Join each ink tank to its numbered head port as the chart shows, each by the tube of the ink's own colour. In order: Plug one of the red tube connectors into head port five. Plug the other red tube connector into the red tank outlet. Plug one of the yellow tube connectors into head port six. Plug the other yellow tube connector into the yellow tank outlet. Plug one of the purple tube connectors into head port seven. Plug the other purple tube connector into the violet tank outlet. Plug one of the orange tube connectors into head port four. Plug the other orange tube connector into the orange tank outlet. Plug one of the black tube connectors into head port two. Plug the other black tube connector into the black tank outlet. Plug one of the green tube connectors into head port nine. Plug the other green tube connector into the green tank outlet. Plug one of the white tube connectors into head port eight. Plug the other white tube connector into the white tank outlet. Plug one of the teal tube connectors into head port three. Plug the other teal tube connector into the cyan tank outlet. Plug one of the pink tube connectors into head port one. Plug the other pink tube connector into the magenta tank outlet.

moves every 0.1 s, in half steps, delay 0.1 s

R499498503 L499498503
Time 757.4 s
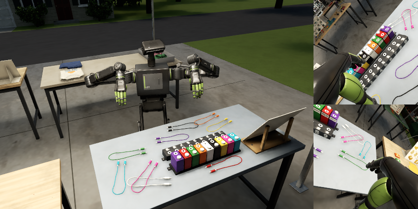C529 R439664567500600499508499400096t515488623i521606624m504606625r487607622l472604602e373649616 L556657565501600501493499600096t515512623i521394624m504394625r487393622l472396602e605646633

Rm500498500
Ri498500500m500481499r500489501l500498501
Ri496500500m500456485r500458494l502476507
Ri495500500m502445462r502437467l506446496
Rm502460457r503450448l507440468
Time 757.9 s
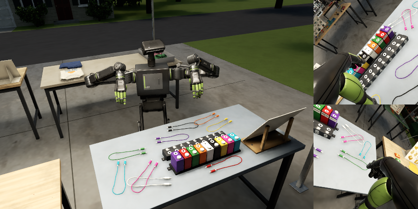C529 R439664567500600499508499400085t515488623i518605624m504571617r487576620l473588608e373649616 L556657565501600501493499600096t515512623i521394624m504394625r487393622l472396602e605646633

Ri498500500m502483470l505462455
R501498502l501489465
Rm500499494l500500486
Rm500500495r500501495l500501494 L501498502
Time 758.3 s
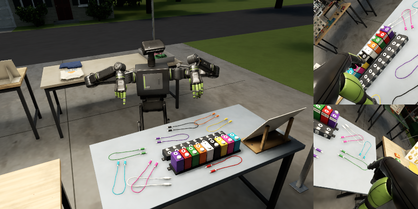C529 R439664567500600499508499400071t515488623i515605624m506543579r490539571l478538564e373649616 L556657565501600501493499600096t515512623i521394624m504394625r487393622l472396602e605646633

Lm500502500
Li498500500m500519499r500511501l500502501
Li496500500m500544485r500542494l502524507
Li495500500m502555462r502563467l506554496
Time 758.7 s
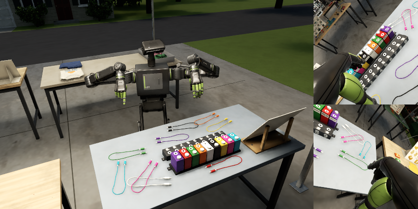C529 R439664566500600499508499400072t515488623i515606624m506543574r490540566l478539560e373649616 L556657565501600501493499600096t515512623i520394624m504407625r487401622l472398603e605646633

Lm502540457r503550448l507560468
Li498500500m502517470l505538455
Ll501511465
Lm500501494l500500486
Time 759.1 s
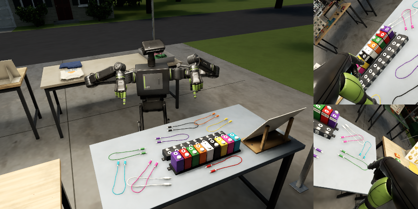C529 R439664566500600499508499400072t515488623i515606624m506543574r490540566l479539560e373649616 L556657565501600501493499600071t515512623i515395624m506457579r490461571l479462566e605646633

Lm500500495r500499495l500499494
hold
R504500505500500496500
R509504507505500490500
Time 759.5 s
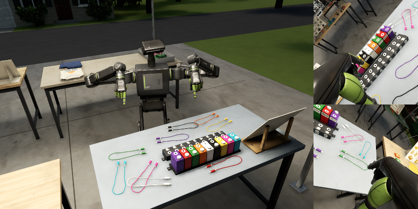C529 R440664567501600499508499400072t515488623i515606624m506543574r490540566l479539560e373649616 L556657565501600501493499600072t515512623i515394624m506457574r490460567l479461560e605646633

R517508511507498485500
R522510513511498479500
R529510519515498473500
R534508523518500468500
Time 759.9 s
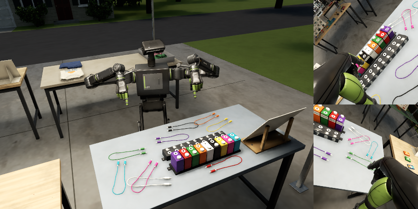C529 R444666569514599506509505401072t515488623i515606624m506543574r490540566l479539560e372651616 L556657565501600501493499600072t515512623i515394624m506457574r490460566l479461560e605646633

R540506528522500462500
R544500531527502453500
R545492534531504447500
R546482536536506443500
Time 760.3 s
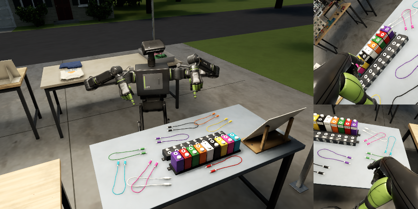C529 R455667575544587523513520403072t515488623i515606624m506543574r490540566l479539560e370656617 L556657565501600501493499600072t515512623i515394624m506457574r490460566l479461560e605646633

R544470537542508441500
R539458535546512436500
R530444529554514433500
R519430523559516431500
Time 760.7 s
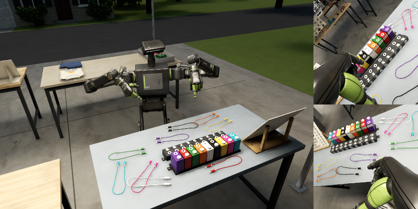C529 R465658583578548541521542412072t515488623i515606624m506543574r490540566l479539560e367663621 L556657565500600501493499600072t515512623i515394624m506457574r490460566l479461560e605646633

R506420511565520428500e483536528
R490412497571520426500e483534530
R473408480578520423500e482534532
R454412464582522424500e482528537
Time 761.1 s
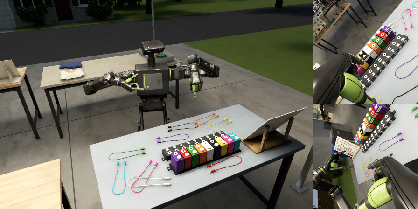C529 R466638584591479535540565436072t515488623i515606624m506543574r490540566l479539560e363670627 L556657565501600501493499600072t515512623i515394624m506457574r490460566l479461560e605646633

R435420447586522423500e483524539
R418434435589522424500e483518541
R402454422593520422500e483514541
R394476416593520422500
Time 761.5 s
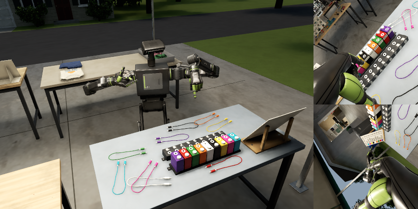C529 R449620570563423487572564472072t515488623i515606624m506543574r490540566l479539560e359674635 L556657565501600501493499600072t515512623i515394624m506457574r490460566l479461560e605646633

R386502413594520422500
R386524419591520423500
R394540433588518426500
R410542455578512430500
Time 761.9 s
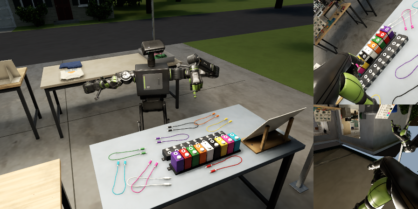C529 R423622549511433427597524492072t515488623i515606624m506543574r490540566l479539560e356675644 L556657565501600501493499600072t515512623i515394624m506457574r490460566l479461560e604647633

R429534476568506436500
R448522494559502441500
R466506506552500444500e495472526
R482500513545496449500e495474521
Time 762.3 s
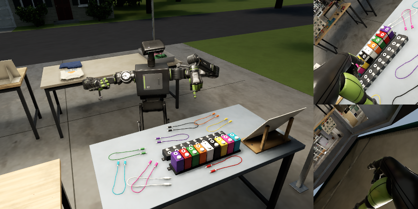C529 R407631543486478403598480491072t515488623i515606624m506543574r490540566l479539560e353669652 L556657565501600501493499600072t515512623i515394624m506457574r490460566l479461560e604647633

R489502517542494454500e495468521
R493510515543498460500e497468520
R492522512544502470500e497470516
R486536508546506480500e500466513 Le501498502
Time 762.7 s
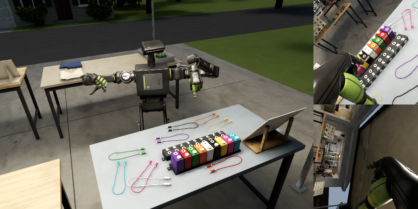C529 R405634546487515402587454481072t515488623i515606624m506543574r490540566l479539560e352663657 L556657565501600501493499600072t515512623i515394624m506457574r490460566l479461560e604647633

R481552507548508491500e501462515
R480566510551508500500e503466507
R480566516550506509500e503468503
R485568523547504512500e504468500
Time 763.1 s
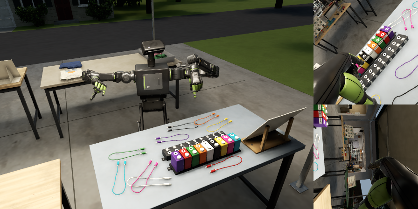C529 R400648547483550415583460460072t515488623i515606624m506543574r490540566l479539560e353656659 L556657565501600501493499600072t515512623i515394624m506457574r490460566l479461560e604647633

R489564528545500513500e504470500
R495554532540496510500e506472498
R500546534538492509500e506472498
R502536533533492509500e505476496
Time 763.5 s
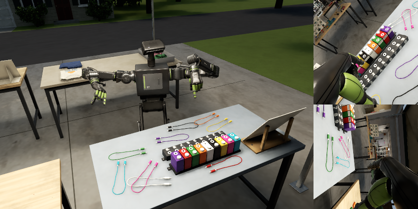C529 R398663554479573435586483452072t515488623i515606624m506543574r490540566l479539560e353650659 L556657565501600501493499600072t515512623i515394624m506457574r490460566l479461560e605646633

R505530530528492506500e506478493
R506522528523492504500e504486494
R505516526519492504500e504488494
R505510519514494503500e503488497
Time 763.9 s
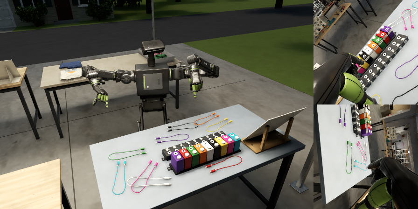C529 R399670560479584450589496455072t515488623i515606624m506543574r490540566l479539560e354646658 L556657565501600501493499600072t515512623i515394624m506457574r490460566l479461560e605646633

R503506514510496503500e503492497
R503500507504498500500
hold
R501498502
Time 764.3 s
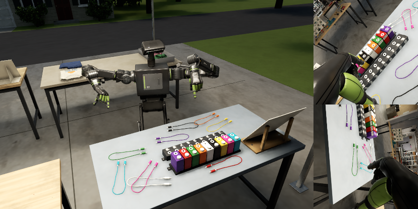C529 R400671563479587455591500458072t515488623i515606624m506543574r490540566l479539560e355644658 L556657565501600501493499600072t515512623i515394624m506457574r490460566l479461560e605647633

hold
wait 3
R501494504
hold
R501496504
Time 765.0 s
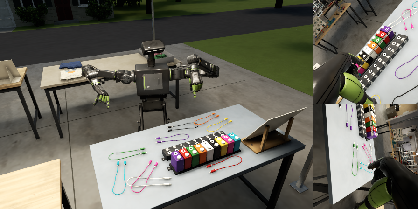C529 R400671563479587455591500458072t515488623i515606624m506543574r490540566l479539560e355644658 L556657565501600501493499600072t515512623i515394624m506457574r490460566l479461560e605646633

hold
hold
hold
B506499499
B517496498
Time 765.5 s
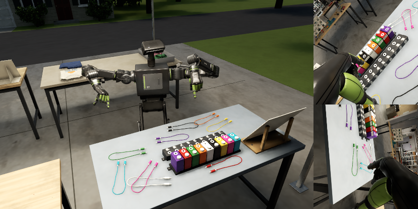C529 R400671563479586454591500458072t515488623i515606624m506543574r490540566l479539560e355644658 L556657565501600501493499600072t515512623i515394624m506457574r490460566l479461560e605646633

B529494497
B540492496
B548490495
B553488494
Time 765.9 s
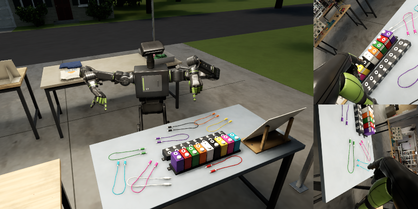C529 R396671547478586455590500456072t515488623i515606624m506543574r490540566l479539560e352644642 L552657547501600501494499600072t515512623i515394624m506457574r490460566l479461560e602647614

B554488494
B553488494
B548489494
B541491495
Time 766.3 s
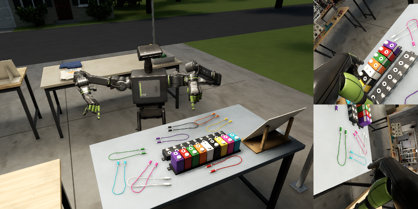C529 R391671527478587455589500455072t515488623i515606624m506543574r490540566l479539560e349644626 L547658525501600501496499600072t515512623i515394624m506457574r490460566l479461560e598646595

B530494497
B518497498
hold
hold
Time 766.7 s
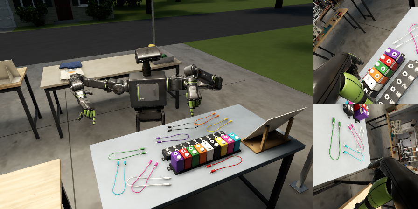C529 R388672516477587456589500454072t515488623i515606624m506543574r490540566l479539560e346645614 L544658512501600501496499600072t515512623i515394624m506457574r490460566l479461560e596646580

hold
hold
hold
hold
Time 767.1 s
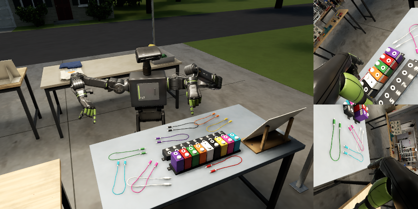C529 R388671518477586455589500454072t515488623i515606624m506543574r490540566l479539560e347645614 L544657514501600501496499600072t515512623i515394624m506457574r490460566l479461560e595646580

hold
hold
L516510485499496498500t500498501i500502501
L530526461498490494500t500488501i500511501
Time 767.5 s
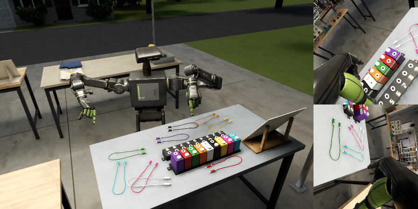C529 R388671517477587455589500454072t515488623i515606624m506543574r490540566l479539560e347644614 L544658513501600501496499600072t515512623i515395624m506457574r490460566l479461560e595646580

L541540440500488494500i500512501
L549544430499486492500t500487501i500513500
L550548428501484491500i500512500
L550548428501484491500t500494498i500514500
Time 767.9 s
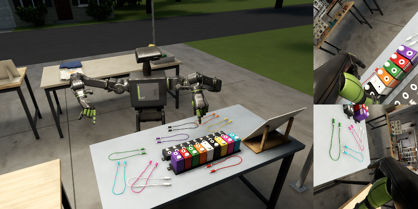C529 R388671517477587455589500454072t515488623i515606624m506543574r490540566l479539560e347644614 L554667499506600501486500599049t515498625i515410625m506457574r490460566l479461560e594650577

L550548428499484492500t500491499i500513500
L550546430499484492500t500489500i500512500e477508472
L544540441501486491500t500488500i500512500
L535530452499490492500t500490500i500504500
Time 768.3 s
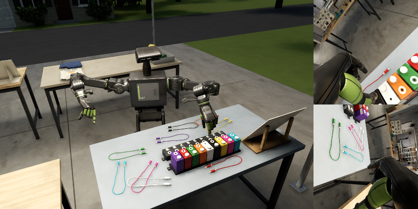C529 R388671517477586455589500454072t515488623i515606624m506543574r490540566l479539560e347644614 L565677484512599504475499597031t515487624i515426625m506457574r490460566l479461560e589652571

L520516473499494496500t500491500i500505500
Lt500491500
Lt501493499i501512498m500500499r500500499l500499499
Lt500498500i500502500m500499500r499500500l500499500
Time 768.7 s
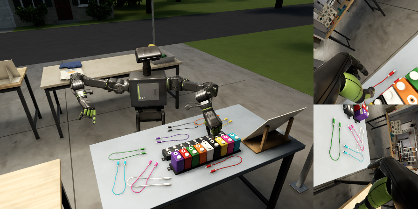C529 R388671517477587455589500454072t515488623i515606624m506543574r490540566l479539560e347645614 L568681479514599505471500596016t515475624i516433625m506457574r490460566l479461560e586653567

Lt501491498i501509498r500500499l500500499
Lt502477493i503520492m500500497r500500497l501500498
Lt500497499i500502499m500501500r501500500l501500500
Lt499508502i498488503m500500501r500500501
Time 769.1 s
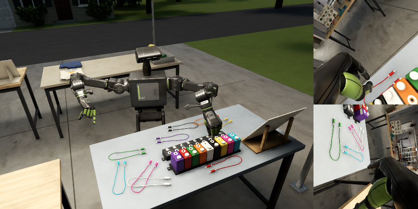C529 R388671517477587455589500454072t515488623i515606624m506543574r490540566l479539560e347644614 L568681479514599504471500596000t517461621i518449621m506456572r490460564l479461558e586653567

Lm500500502
Ll500500501
L501496502
hold
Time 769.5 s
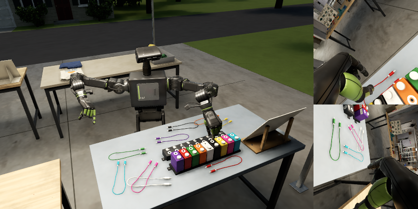C529 R388671517477587455589500454072t515488623i515606624m506543574r490540566l479539560e347644614 L568681479514599504471500596012t515472624i515434625m506456574r490460566l479461559e586653567

L507504497500498500500
L520520486499496498500
L532536471499494498500
L543548460501490497500
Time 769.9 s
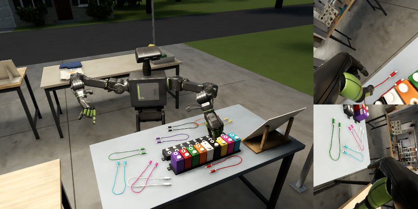C529 R388671517477586455589500454072t515488623i515606624m506543574r490540566l479539560e347644614 L571684476515599505469500595012t515473624i515434625m506456574r490460566l479461560e586654567

L547560461501490497500
L541566467499492498500
L532568477499492498500
L520570490
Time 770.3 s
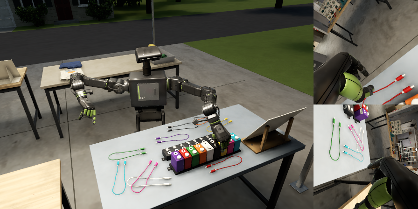C529 R388671517477587455589500454072t515488623i515606624m506543574r490540566l479539560e347644614 L580697468516599507463499593012t515473624i515434625m506456574r490460566l479461560e581659562

L510570498e504528500
L506570504e508524503
L504562505
L504554505
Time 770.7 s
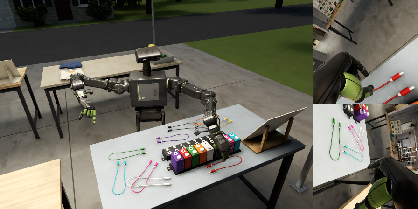C529 R388671517477587455589500454072t515488623i515606624m506543574r490540566l479539560e347645614 L582713467516598507462500592012t515473624i515434625m506456574r490460566l479461560e581665562

L501538504
L501518504
hold
hold
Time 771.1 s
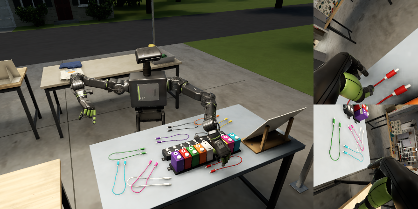C529 R388671517477587455589500454072t515488623i515606624m506543574r490540566l479539560e347645614 L582720468516598507462500592012t515473624i515434625m506456574r490460566l479461560e582669563

hold
hold
L485508495497498503500
L470518490497498508500
L463522488497498510500
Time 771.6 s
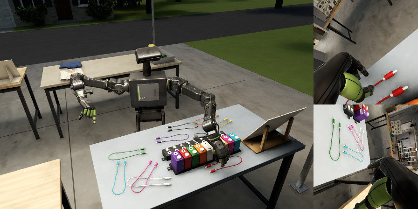C529 R388671517477586455589500454072t515488623i515606624m506543574r490540566l479539560e347645614 L580721467514599506461500592012t515473624i515434625m506456574r490460566l479461560e581670562

L463522486497498508500
L470524490496500506500
L480526493498500505500
L491526499
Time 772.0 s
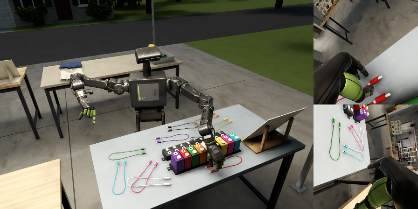C529 R388671517477587455589500454072t515488623i515606624m506543574r490540566l479539560e347645614 L572727464509600504460500592012t515473624i515434625m506456574r490460566l479461560e577673560

L498520501
L501510502
hold
hold
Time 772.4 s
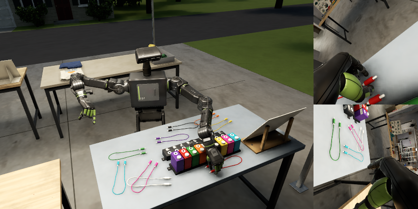C529 R388671517477587455589500454072t515488623i515606624m506543574r490540566l479539560e347645614 L572731464508600504460500592012t515473624i515434625m506456574r490460566l479461560e576675559

hold
L501504502
L501506502
Li499500500
hold
Lt500500501
hold
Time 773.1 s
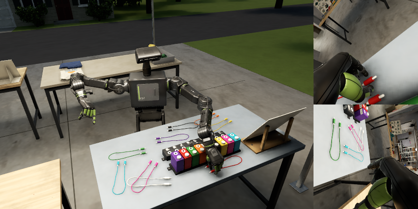C529 R388671517477587455589500454072t515488623i515606624m506543574r490540566l479539560e347645614 L571731464508600503460500592012t515473624i515434625m506456574r490460566l479461560e576675559

hold
L503502503
L503498503
hold
Lt500501500
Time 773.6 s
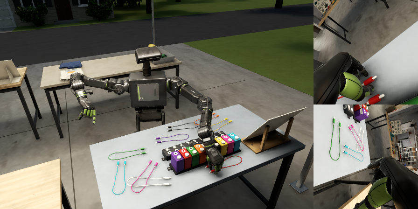C529 R388671517477587455589500454072t515488623i515606624m506543574r490540566l479539560e347645614 L571731464508600504460500592012t515472625i515434625m506456574r490460566l479461560e576675559

Lt500501500
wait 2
Lt500501500
Lt500494500i501504500
hold
Li501504500
